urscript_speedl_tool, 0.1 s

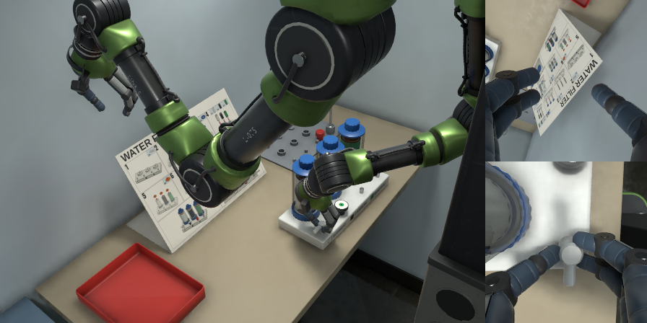R 146 909 921, 20 97 13, 80 -9 -59, 10, tips 0 -12 144, 12 15 145, -12 15 145. L -308 515 904, 11 98 18, -96 6 28, 49, tips 0 34 146, 12 -33 146, -12 -32 147. Base. Camera 1774, -4 60 80, 100 6 0

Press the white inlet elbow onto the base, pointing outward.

speedl(in_tool([0.001, 0.001, 0.012, 0.00, 0.00, 0.00]), a=5) # right
rq_move(255) # right
set_thumb([0.000, 0.027, -0.028]) # right
set_index([0.000, 0.009, 0.013]) # right
set_middle([0.000, 0.018, 0.023]) # right
speedl(in_tool([0.000, 0.000, 0.000, 0.00, 0.00, 0.00]), a=5) # left
rq_move(154) # left
set_thumb([0.000, 0.000, 0.000]) # left
set_index([0.000, 0.000, 0.000]) # left
set_middle([0.000, 0.000, 0.000]) # left
set_base([0.000, 0.000, 0.00])
